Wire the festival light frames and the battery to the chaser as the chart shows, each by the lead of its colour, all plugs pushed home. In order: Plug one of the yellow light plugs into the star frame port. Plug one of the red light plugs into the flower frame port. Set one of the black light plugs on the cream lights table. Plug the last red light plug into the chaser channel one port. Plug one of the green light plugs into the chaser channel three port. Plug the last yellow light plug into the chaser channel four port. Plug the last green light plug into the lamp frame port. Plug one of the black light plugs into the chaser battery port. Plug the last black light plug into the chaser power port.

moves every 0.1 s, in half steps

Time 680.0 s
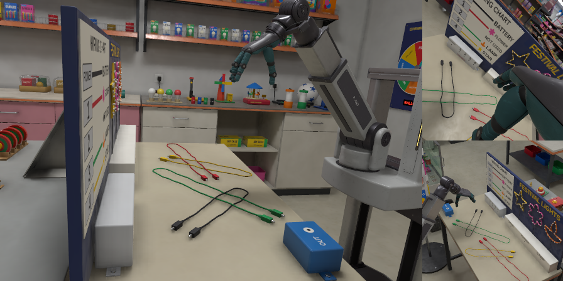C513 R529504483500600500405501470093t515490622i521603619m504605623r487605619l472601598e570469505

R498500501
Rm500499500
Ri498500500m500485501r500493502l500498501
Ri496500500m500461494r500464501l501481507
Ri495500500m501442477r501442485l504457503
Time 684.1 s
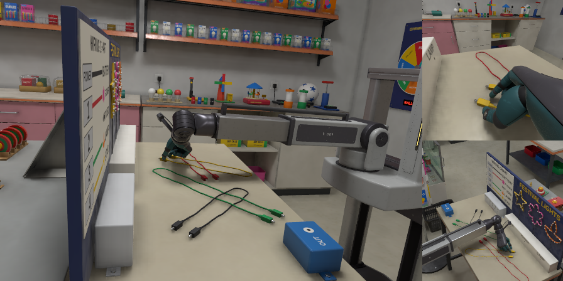C513 R463582537449582526545500589005t515530621i515564622m506536586r491531578l482532570e502543506

R487522506t500499500i500501500m500500501r500500499l500500501
R494514502m500501501
Rt499492502i498508501r500500502l500501502
Ri499503501
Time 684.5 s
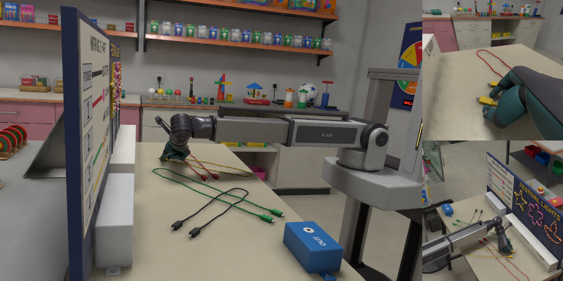C513 R462584538449582526545500589007t516530621i515567623m506537586r491531579l482532570e501545506

R498502501
Rt498495502i500501500
Rt498498502i500499500
Rt499503501i501495499
Rt499504500i501494499
R498504501500500500500t499505500i501497500
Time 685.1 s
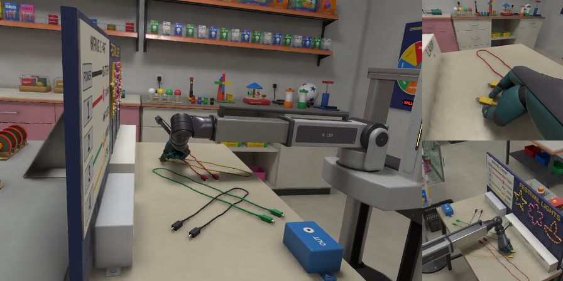C513 R462584538449582526545500589003t516532622i516563622m506537586r491531579l482533570e501545506

Rt499505500i500501501
hold
Rt498505500i500498500
Rt498505499i500495499
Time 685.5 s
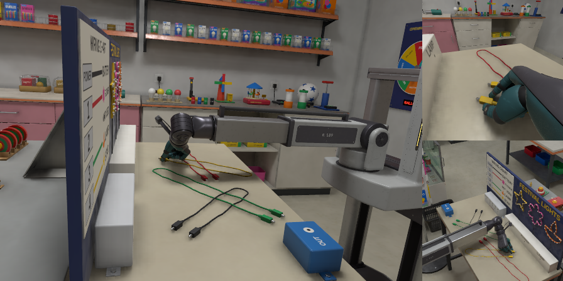C513 R462584538449582526545500589000t517535623i516563622m506537586r491531579l482533570e501545506

Rt498505499
Rt498503499i500498500r500500499
Rt499509497i501493499m500499498r500500497l501499499
Rt499515494i502487497m500498496r500499496l501499496
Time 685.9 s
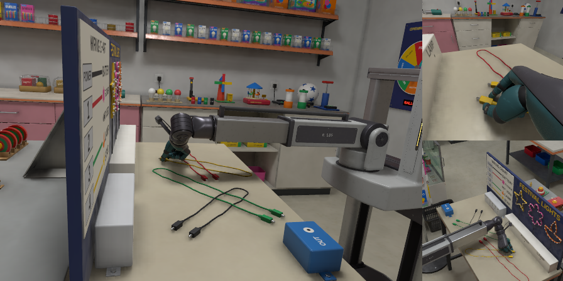C513 R462584538449582526545500589000t517536622i516561622m506536585r491531577l482532569e501545506

R499502502t499516493i502485496m500498496r500499496l502499496
R501492502t499517493i502485496m500498496r500499496l502500496
R502480499m500498496r500499496l502500496
R504468499t500512496i501490498m500499496r500499496l501499496
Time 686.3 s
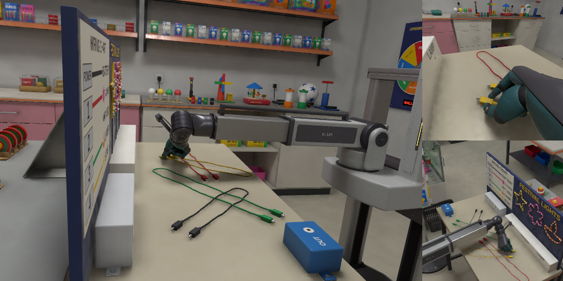C513 R462581538449582526545500589000t516537622i516560622m506534580r492530573l484531564e501543506

R504464499t501508498i501495499m500499496r500499496l501499496
R502468499t501509497m500499496r500499496l500500497
R501478498m500499496r500499496
R500488500m500500496r500500496
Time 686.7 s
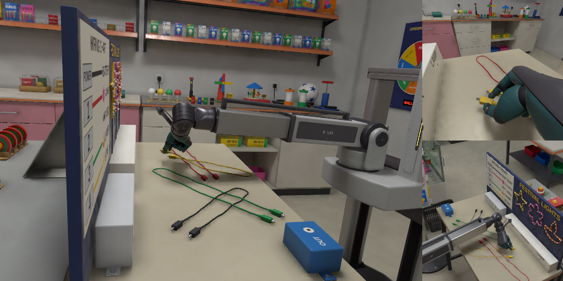C513 R463575537449582526545500589000t516536622i516561622m506533575r492529569l483531560e502538506

hold
hold
R500500500
hold
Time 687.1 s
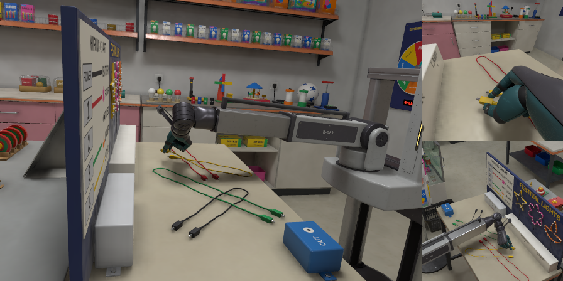C513 R463575537449582526545500589000t516536622i516561622m506533573r492529568l483531559e502537506

hold
hold
R500490485501494502500
R501478466501486502500t502509497m500500501r500500498
